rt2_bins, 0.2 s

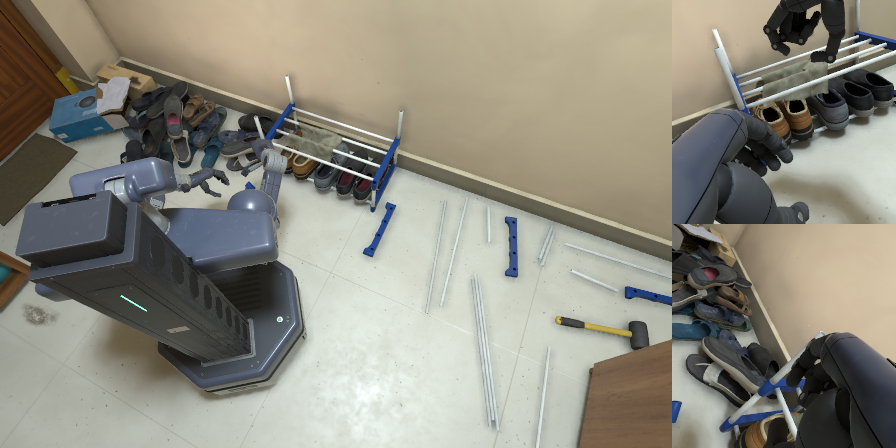R 539 -198 373, 32 11 -94, 90 28 34, 18, tips 17 23 107, 17 70 108, 6 43 74, -10 41 66, -21 39 60. L 460 -28 329, -14 -46 -88, -75 63 -21, 39, tips 15 -20 124, 21 -74 126, 4 -74 126, -12 -75 122, -28 -77 109. Base. Camera -473 -378 1586, 48 -4 -88, -18 -98 -5

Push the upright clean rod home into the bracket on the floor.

0 128 128 128 128 128 128 205 128 128 128 128 128 128 128 128 128 128 128 128 128 128 128 115 141 94 112 146 122 148 128 128 128 128 128 128 128 128 128 128 128 128 128 128 128 128 128 128
